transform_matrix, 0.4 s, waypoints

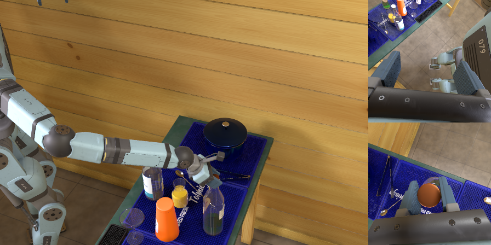R 705 -778 297, 63 -17 -76, -26 -97 0, 33. L 356 24 721, -14 -76 -63, -99 17 2, 94. Camera 225 -1727 1475, 28 71 -65, 92 -38 -3
right matrix: 0.730 -0.258 0.632 0.705 -0.197 -0.966 -0.167 -0.778 0.654 -0.003 -0.757 0.297; gripper: 0.033
left matrix: -0.093 -0.986 -0.139 0.356 -0.623 0.167 -0.764 0.024 0.776 0.016 -0.630 0.721; gripper: 0.094

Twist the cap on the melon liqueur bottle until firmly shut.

right matrix: 0.654 -0.525 0.544 0.706 -0.402 -0.851 -0.338 -0.781 0.641 0.002 -0.768 0.282; gripper: 0.024
left matrix: -0.091 -0.986 -0.142 0.357 -0.626 0.167 -0.762 0.024 0.775 0.019 -0.632 0.720
